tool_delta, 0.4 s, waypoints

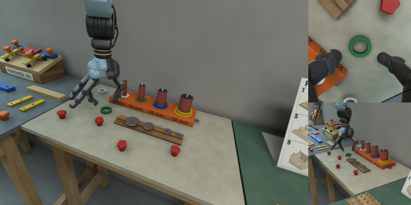R -165 324 563, 1 100 0, -89 1 -45, 61, tips 0 -43 176, 30 123 159, 0 41 178, -30 125 157. Camera 384, 6 49 87, 99 -12 0

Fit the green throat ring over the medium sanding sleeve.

R501501517500500500501t500500500i500503497m500499500r500499501
